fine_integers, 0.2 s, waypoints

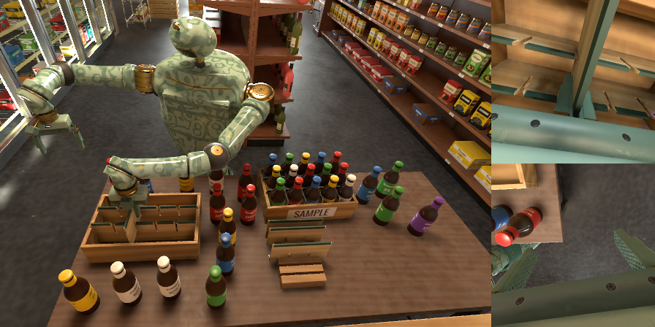R 444 -384 269, 0 1 -100, 50 -87 -1, 110. L 531 -79 123, 0 0 -100, -33 94 0, 4. Base. Camera 1008 396 898, -73 -15 -66, -26 96 6
44441,-38432,26900,-30245,-8102,-51,11000,53132,-7887,12277,5261,-30972,-27,362,0,0,0

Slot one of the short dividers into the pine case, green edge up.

44435,-38360,26849,-30245,-8103,-50,11000,53112,-7944,6435,5261,-30993,5,0,27,-37,1
